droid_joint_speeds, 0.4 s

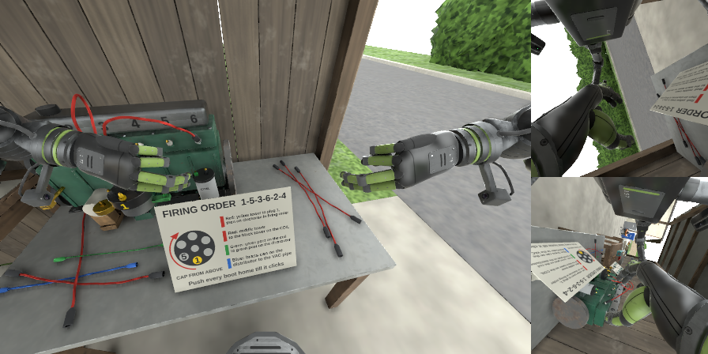R joints 87 81 -66 118 -31 61 58, 387 -190 448, 64 59 -50, -67 74 2, 69, tips 15 5 124, 24 89 125, 7 88 125, -10 40 66, -22 39 59. L joints 100 82 -81 118 -30 59 56, 388 190 444, 65 -58 -50, 67 74 0, 69, tips 15 -5 124, 24 -88 126, 6 -89 125, -10 -40 66, -21 -39 60. Torso joints 399. Base. Head 0 41. Camera 106 0 676, 75 0 -66, 0 -100 0

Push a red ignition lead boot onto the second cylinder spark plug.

[0.00, 0.00, 0.00, 0.00, 0.00, 0.00, 0.00, 0.29, 0.000, 0.000, 0.000, 0.000, 0.000, 0.000, 0.000, 0.000, 0.000, 0.000, 0.000, 0.000, 0.000, 0.000, 0.000, 0.00, 0.00, 0.00, 0.00, 0.00, 0.00, 0.00, 0.28, 0.000, 0.000, 0.000, 0.000, 0.000, 0.000, 0.000, 0.000, 0.000, 0.000, 0.000, 0.000, 0.000, 0.000, 0.000, 0.000, 0.044, -0.273, -0.183, 0.00, 0.00]
